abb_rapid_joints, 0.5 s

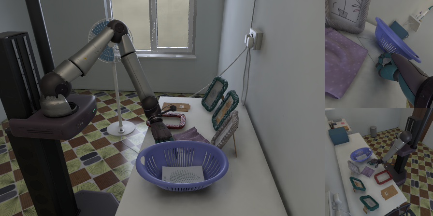R joints -52 61 -31 111 121 -31 -29, 497 26 -9, 14 -24 -96, 49 -83 28, 0, tips 33 78 95, 28 110 121, 5 41 64, -10 38 59, -22 37 54. Torso joints 667. Camera 602 -779 617, -14 88 -45, 99 14 -2
MoveAbsJ [-52.1,60.5,-31.0,110.8,120.7,-31.2,-29.5], vmax, fine, tool0;
g_MoveTo 0.0;
Set_thumb [32.9,78.1,94.5];
Set_index [28.5,110.4,121.2];
Set_middle [5.2,40.5,64.0];
Set_ring [-9.9,37.9,58.8];
Set_little [-22.2,37.4,54.1];
Set_torso [666.6];

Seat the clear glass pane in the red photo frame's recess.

MoveAbsJ [-56.7,60.2,-31.5,116.7,119.2,-29.6,-23.3], vmax, fine, tool0;
Set_thumb [32.3,78.9,95.3];
Set_index [28.0,108.6,122.1];
Set_middle [5.2,40.1,64.7];
Set_ring [-9.9,38.0,58.8];
Set_little [-22.0,37.4,54.0];
